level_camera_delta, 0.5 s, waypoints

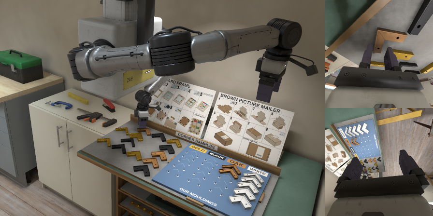R 338 313 816, 0 100 0, -53 0 -85, 94. L -62 844 1529, 0 100 0, 22 0 -98, 32. Base. Camera 902, 3 43 90, 100 -7 0

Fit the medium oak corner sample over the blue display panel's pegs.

R500500500 L501531501500500500500
